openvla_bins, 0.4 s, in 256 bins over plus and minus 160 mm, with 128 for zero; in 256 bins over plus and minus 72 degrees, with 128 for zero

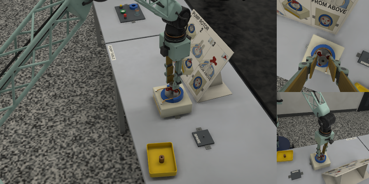R 157 -49 1512, 3 74 68, 48 58 -66, 41. Camera 1140, -3 -73 -68

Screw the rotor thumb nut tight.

128 128 128 128 128 128 1
